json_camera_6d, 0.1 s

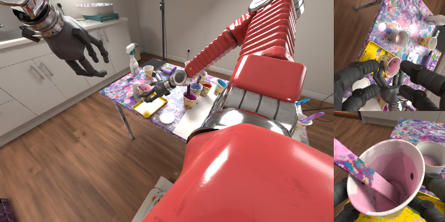R -117 -96 636, -80 22 55, 25 -72 65, 52, tips 18 -33 146, 18 35 147, -18 30 146, -18 -32 146. L -225 -152 369, 5 15 99, 8 -99 14, 26, tips 18 21 147, 18 -21 147, -18 -21 147, -18 21 147. Camera 506, 0 -67 -74
{"right": {"position": [-0.117, -0.096, 0.636], "rotation": [-0.543, -0.657, -0.523, 0.247, -0.720, 0.649], "gripper": 0.052, "thumb": [0.018, -0.033, 0.146], "index": [0.018, 0.035, 0.147], "middle": [-0.018, 0.030, 0.146], "ring": [-0.018, -0.032, 0.146]}, "left": {"position": [-0.225, -0.152, 0.369], "rotation": [-0.995, -0.074, 0.064, 0.083, -0.987, 0.141], "gripper": 0.026, "thumb": [0.018, 0.021, 0.147], "index": [0.018, -0.021, 0.147], "middle": [-0.018, -0.021, 0.147], "ring": [-0.018, 0.021, 0.147]}}

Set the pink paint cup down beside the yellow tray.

{"right": {"position": [-0.107, -0.080, 0.661], "rotation": [-0.532, -0.685, -0.498, 0.312, -0.705, 0.637], "gripper": 0.037, "thumb": [0.018, -0.023, 0.144], "index": [0.018, 0.017, 0.143], "middle": [-0.018, 0.016, 0.143], "ring": [-0.018, -0.016, 0.142]}, "left": {"position": [-0.224, -0.152, 0.369], "rotation": [-0.995, -0.075, 0.064, 0.083, -0.986, 0.141], "gripper": 0.026, "thumb": [0.018, 0.021, 0.147], "index": [0.018, -0.021, 0.147], "middle": [-0.018, -0.021, 0.147], "ring": [-0.018, 0.021, 0.147]}}
